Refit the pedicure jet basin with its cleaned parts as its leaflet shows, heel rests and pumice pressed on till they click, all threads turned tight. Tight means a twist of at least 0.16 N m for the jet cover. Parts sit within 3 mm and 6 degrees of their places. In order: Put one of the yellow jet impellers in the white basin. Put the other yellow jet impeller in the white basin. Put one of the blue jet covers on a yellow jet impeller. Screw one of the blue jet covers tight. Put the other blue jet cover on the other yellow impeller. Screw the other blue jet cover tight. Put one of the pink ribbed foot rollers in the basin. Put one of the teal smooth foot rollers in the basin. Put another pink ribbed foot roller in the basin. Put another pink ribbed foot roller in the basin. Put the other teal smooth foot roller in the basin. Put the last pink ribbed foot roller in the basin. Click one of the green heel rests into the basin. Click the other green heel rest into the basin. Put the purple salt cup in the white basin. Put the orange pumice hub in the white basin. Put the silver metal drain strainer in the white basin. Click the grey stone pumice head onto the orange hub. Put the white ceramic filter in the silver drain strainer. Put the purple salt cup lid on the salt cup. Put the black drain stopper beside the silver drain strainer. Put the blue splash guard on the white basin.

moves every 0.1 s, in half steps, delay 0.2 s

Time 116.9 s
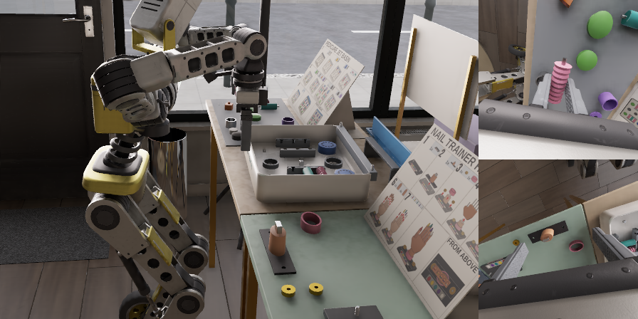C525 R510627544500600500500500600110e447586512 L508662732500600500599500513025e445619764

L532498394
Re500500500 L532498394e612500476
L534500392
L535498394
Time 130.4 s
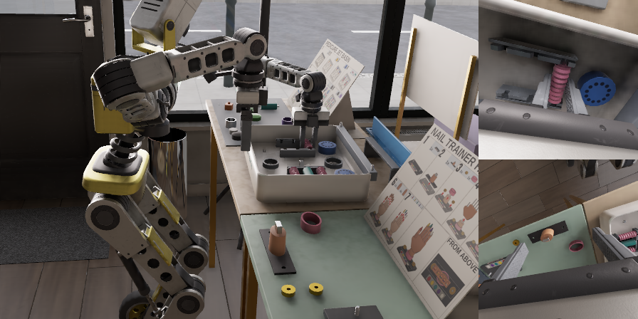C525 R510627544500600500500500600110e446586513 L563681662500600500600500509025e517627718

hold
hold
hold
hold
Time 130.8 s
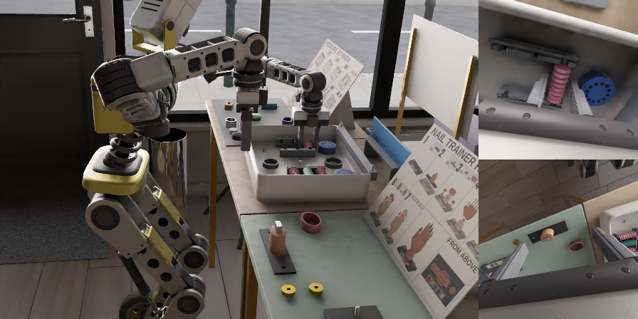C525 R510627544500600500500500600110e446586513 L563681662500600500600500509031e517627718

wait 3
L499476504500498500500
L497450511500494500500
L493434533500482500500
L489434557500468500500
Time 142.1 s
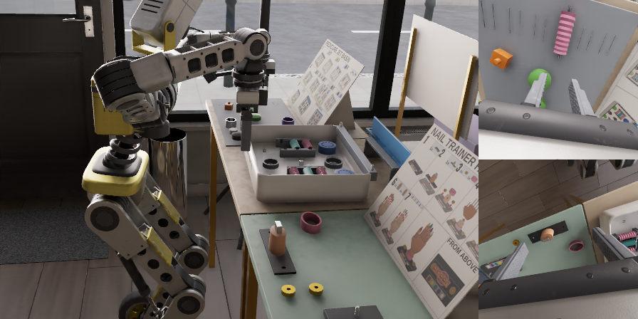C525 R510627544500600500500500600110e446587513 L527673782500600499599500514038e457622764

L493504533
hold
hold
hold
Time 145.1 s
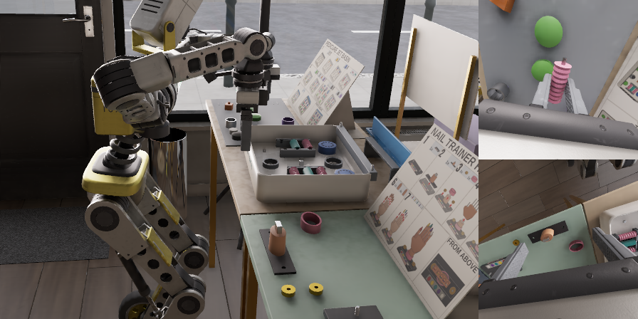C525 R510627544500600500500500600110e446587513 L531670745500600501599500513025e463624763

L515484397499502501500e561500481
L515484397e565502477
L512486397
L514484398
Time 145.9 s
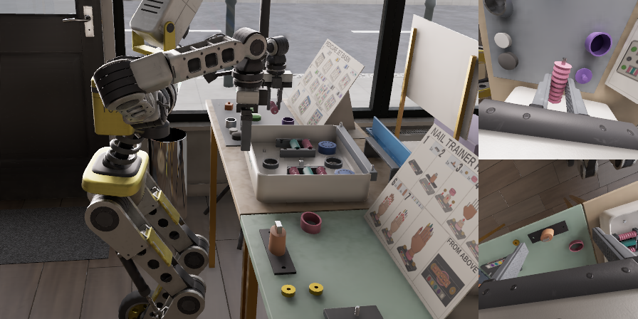C525 R510627544500600500500500600110e446587513 L538663699500600500599500511025e492625750

Re499500499 L514486398e563472436
L514496398e556478435
L514510401e551490432
L513538419e541510442
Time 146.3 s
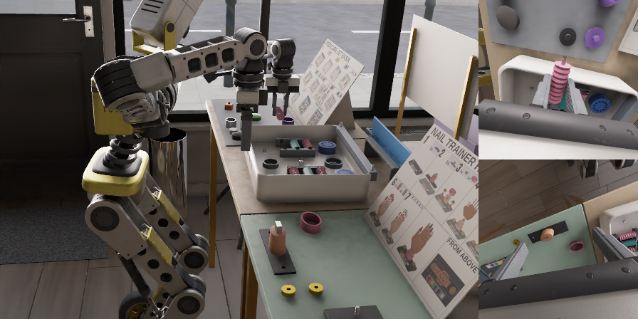C525 R510627544500600500500500600110e446587513 L541660677500600501599500510025e507621735

L510564442500502500500
L503570469
L501556490497502500500
L500532500
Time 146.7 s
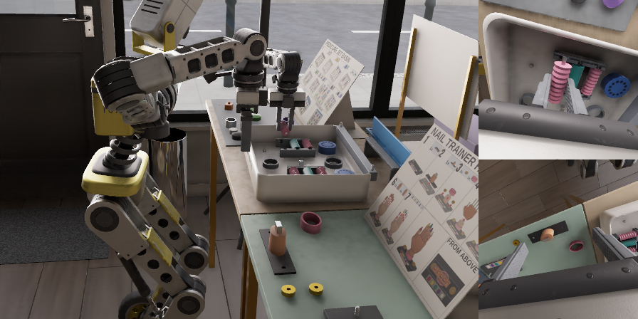C525 R510627544500600500500500600110e446587513 L544670661499600501600500510025e514626725

hold
hold
hold
Re501494496 L499504499e500494500
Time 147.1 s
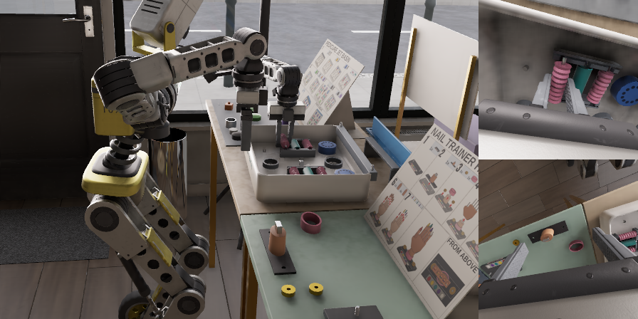C525 R510627544500600500500500600110e446587513 L544676660500600500600500509025e513628725

L499510499
L499514499
L499514501
L500514500
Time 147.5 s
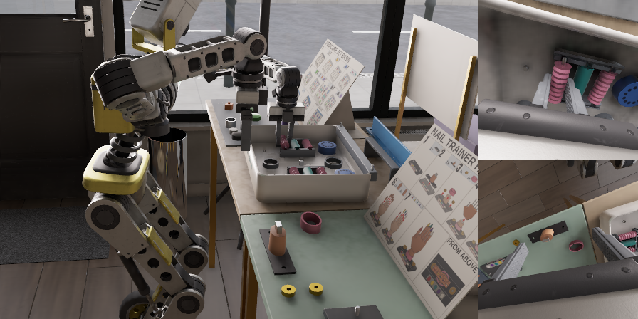C525 R510627544500600500500500600110e447586512 L544678660500600500600500509025e513628725

L500516500
L500510500
hold
hold
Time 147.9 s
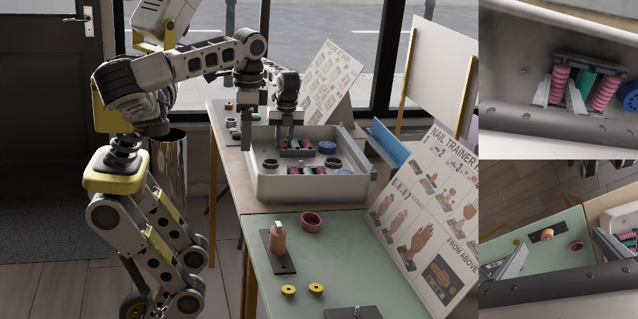C525 R510627544500600500500500600110e447586512 L543681660500600500600500509025e513629725

L500500500500500500510
L500500500500500500506
hold
hold
hold
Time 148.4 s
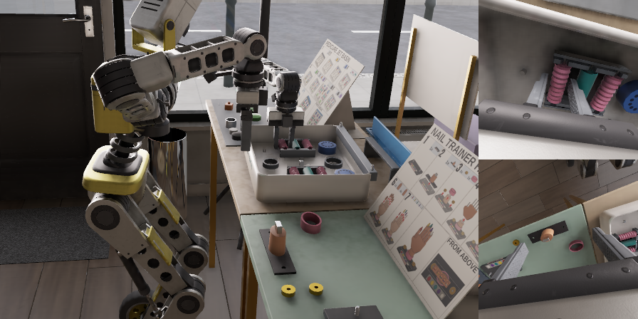C525 R510627544500600500500500600110e447586512 L543681660500600500600500509031e513629726

hold
hold
L500476503
L500452508500498500500
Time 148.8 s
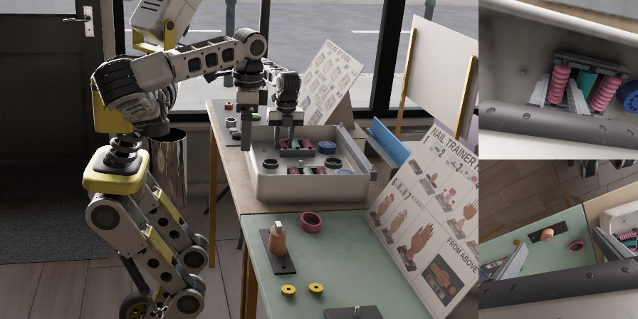C525 R510627544500600500500500600110e447586512 L543681660500600500600500509031e513629726

L494436525500488500500
L489432545500478500500
L485442567500472500500
L480462585500472500500
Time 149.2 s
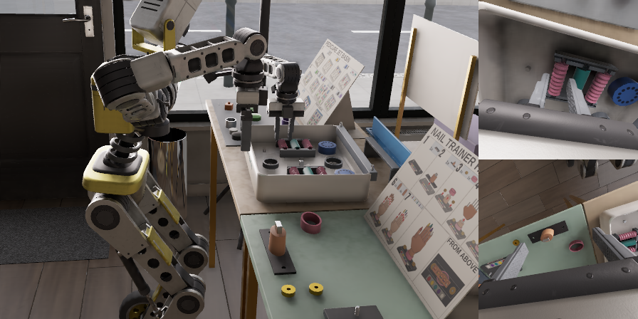C525 R510627544500600500500500600110e447586512 L543670664500600500599500515031e511624730

L479484595501474501500
L478500599501474501536e435494568
L478510596500472500500e427494568
L478514596500472500500
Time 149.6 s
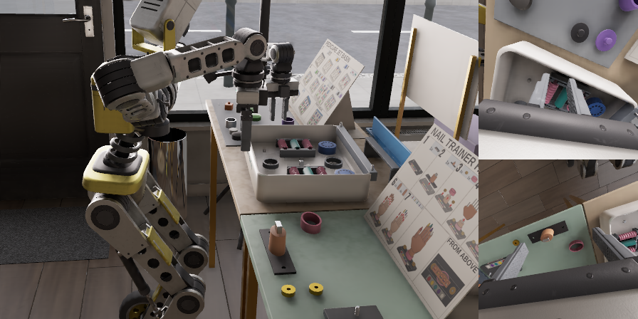C525 R510627544500600500500500600110e447586512 L538663683500600500594500535031e498622745

L478518596501474501500
L478520596501474501500
L478522596500472500500
L478520596500472500500
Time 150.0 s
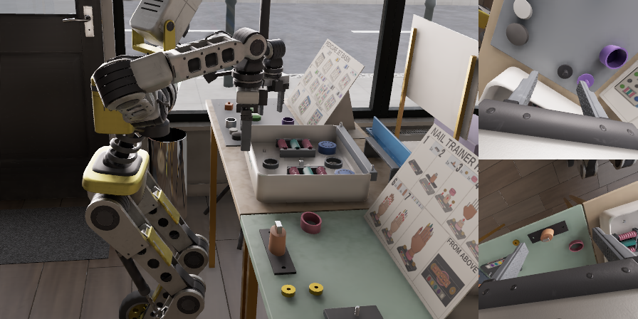C525 R510627544500600500500500600110e446586513 L533666704500600500584500554067e481622757

L479520598500474500500
L479520598501474501500
L479520595501474501500
L480518588500474500500
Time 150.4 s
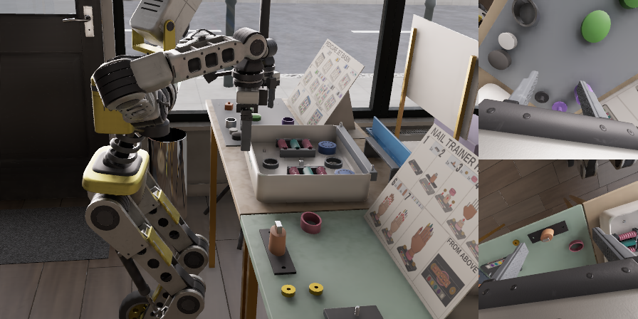C525 R510627544500600500500500600110e446586513 L528671726500600499571500570067e464622763

L483516574501472499500
L486512554501474499500
L493506530500484500500
hold
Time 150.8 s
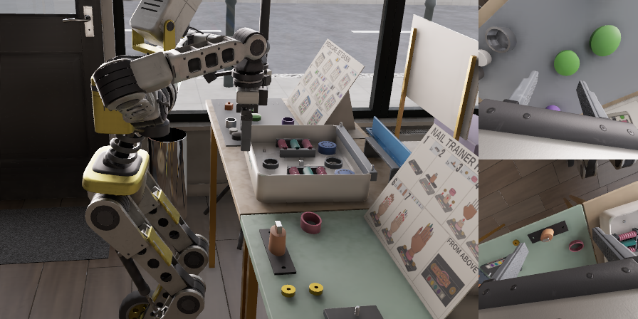C525 R510627544500600500500500600110e446586513 L524675744500600500555500584067e454621764

hold
hold
hold
hold
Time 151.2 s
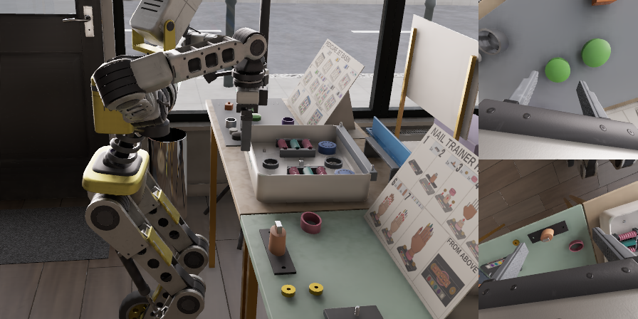C525 R510627544500600500500500600110e446586513 L523675746500600500551500586067e453621764

L501500499
hold
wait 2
L499536499
L499568499
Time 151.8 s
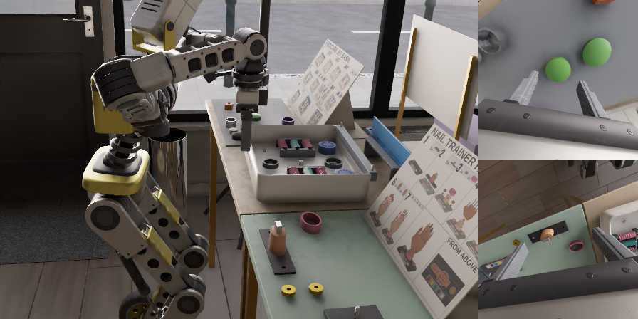C525 R510627544500600500500500600110e446586513 L523675746500600500551500586067e453621764

L500560500
L500534500
L500514500
hold
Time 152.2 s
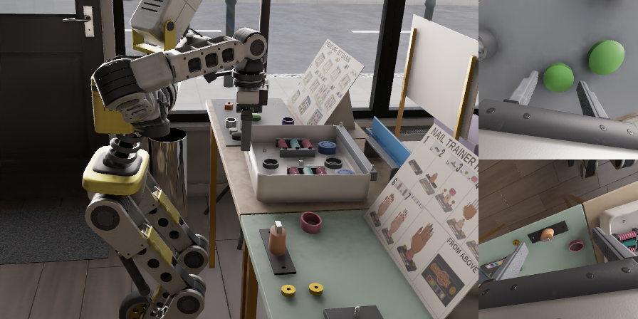C525 R510627544500600500500500600110e446586513 L523686746500600500551500586067e454622764

hold
L499500501500500500476
hold
L500500500
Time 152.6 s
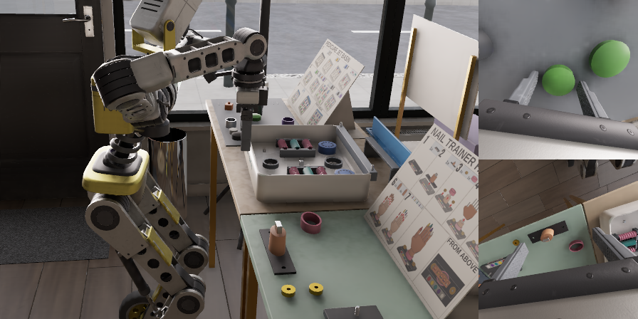C525 R510627544500600500500500600110e446586513 L523687746500600500551500586064e454622764

hold
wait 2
L500474497
L500446492
L501426473
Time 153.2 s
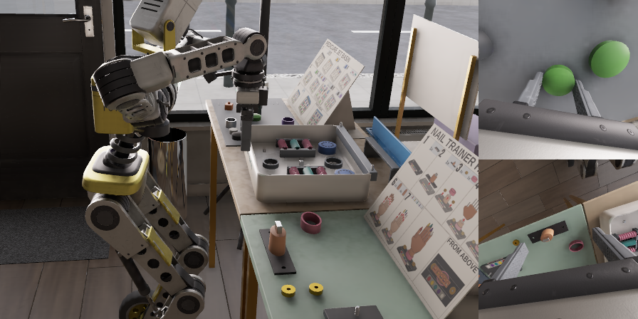C525 R510627544500600500500500600110e446586513 L523687746500600500551500586051e454622764

L503418452
L505428429
L507444411e554496494
L508464398e565496489
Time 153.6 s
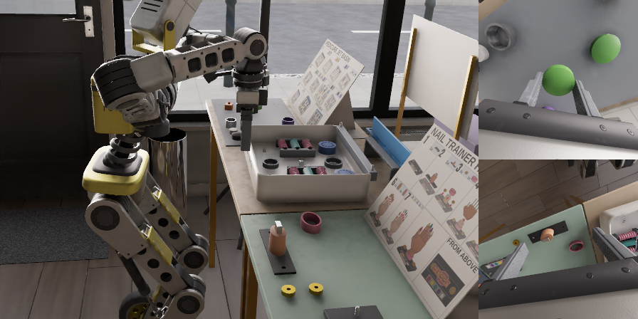C525 R510627544500600500500500600110e446586513 L524670738501600500551500586051e458621764

L508480393e572500484
L507492391e576502477
L507498391e582502469
L508502390500498500500e586502462
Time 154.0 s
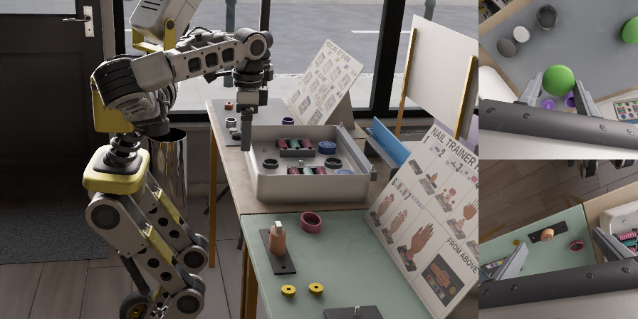C525 R510627544500600500500500600110e447586512 L526663715500600500551500586051e473621760

L508504390
L507504391
L507502391
L508502390
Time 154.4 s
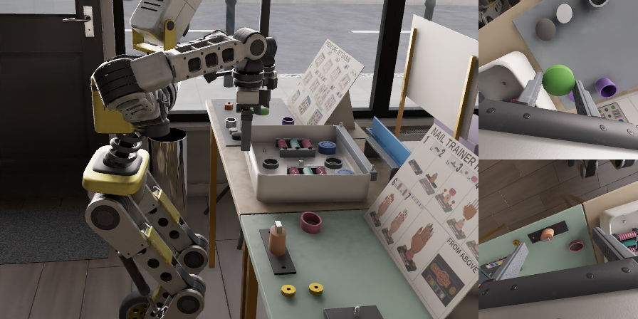C525 R510627544500600500500500600110e446586512 L528664691500600501550499586051e493622749

L508502390
L508502390e568492415
L507502391
L507502391
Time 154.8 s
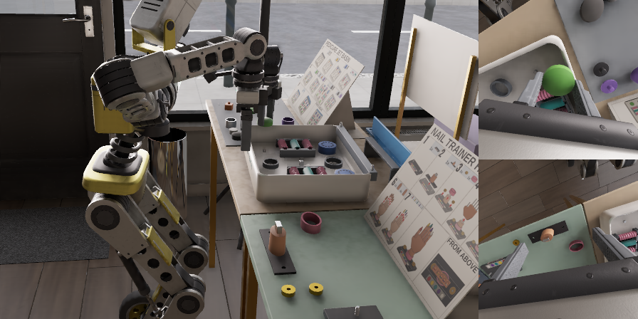C525 R510627544500600500500500600110e447586513 L529664667500600501550500586051e510622732

L508504390
L508504390
L507504391
L508510393
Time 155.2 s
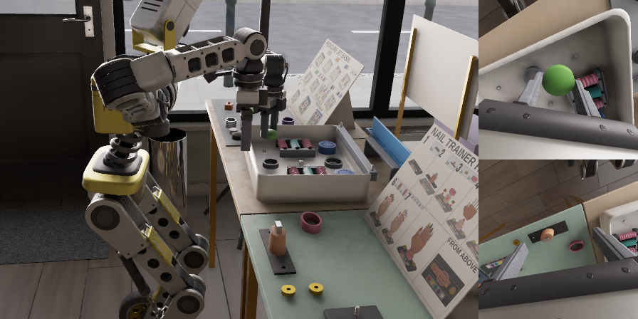C525 R510627544500600500500500600110e447586513 L531665642500600501550499586051e520621709

L508516393
L508528398497498500500e503502404
L508540409
L507548436499500499500
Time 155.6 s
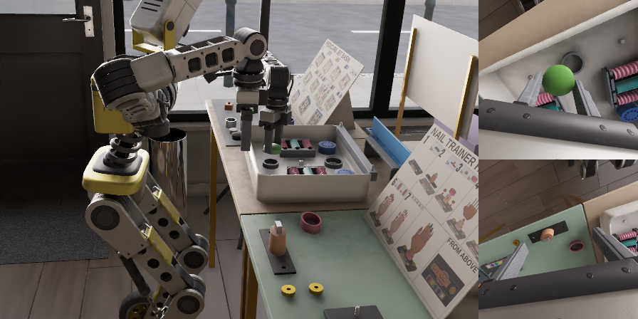C525 R510627544500600500500500600110e447586513 L533668618500600501550500587051e523622686

L504550465
L504532487
L501510499
hold
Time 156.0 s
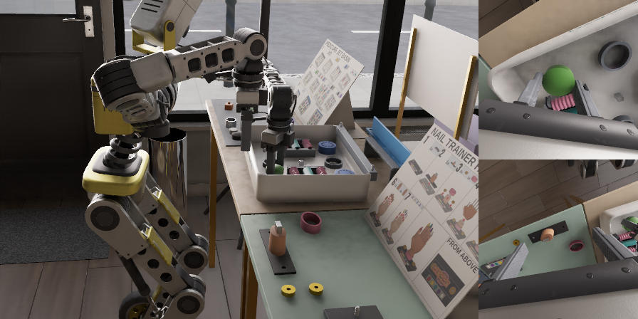C525 R510627544500600500500500600110e446586513 L534678606500600500550500587051e521626677

hold
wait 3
L499500501
hold
hold
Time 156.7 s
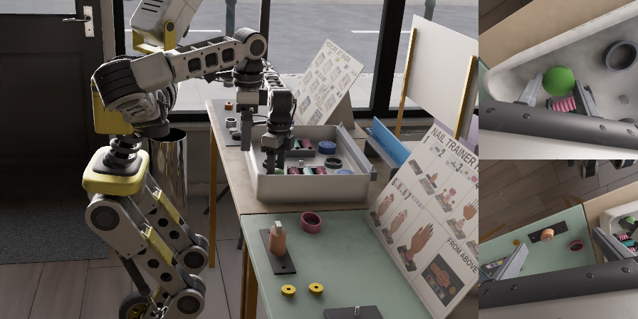C525 R510627544500600500500500600110e446586513 L534678606500600500550500587051e522626677

hold
L500504500
L500510500
L500518500
L500520500
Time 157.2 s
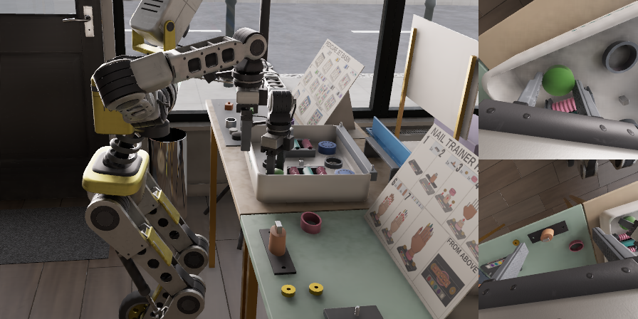C525 R510627544500600500500500600110e446586513 L534679606500600500550500587051e522626678

L499514499
L500506500
hold
hold
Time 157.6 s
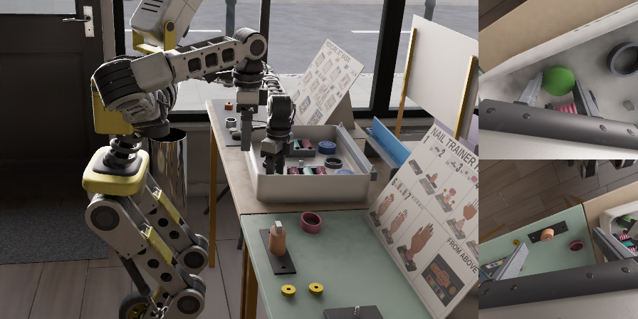C525 R510627544500600500500500600110e446586513 L534682606500600500550500587051e521628677

L500508500
L500516500
L500522500
L500526500
hold
L500522500
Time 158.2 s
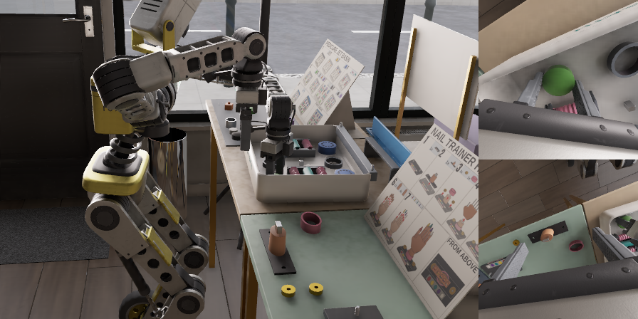C525 R509627544500600500500500600110e447586513 L534683606500600500550500587051e521628677

L500508500
L500496500
L500492500
hold
hold
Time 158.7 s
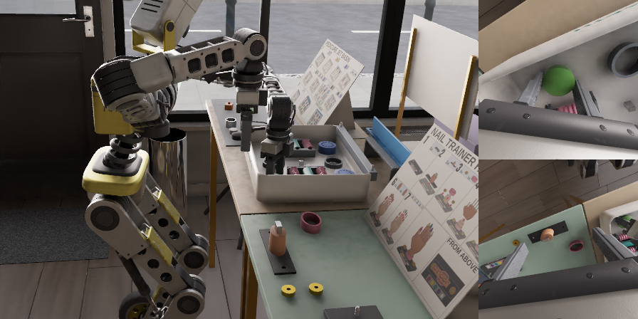C525 R510627544500600500500500600110e446587513 L534683606500600500550500587051e521629677

hold
L500492500500500500510
L500492500500500500509
hold
hold
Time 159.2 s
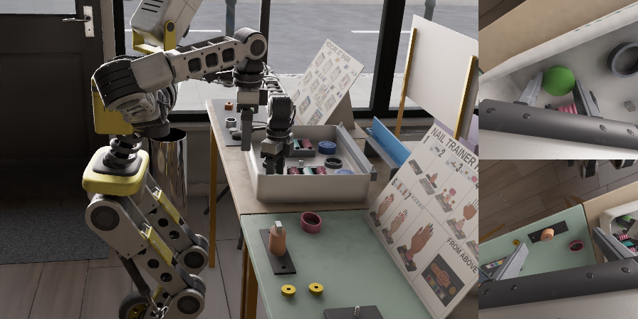C525 R510627544500600500500500600110e446586513 L534682606500600500550500587061e521628677

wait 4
L500502500
hold
hold
hold
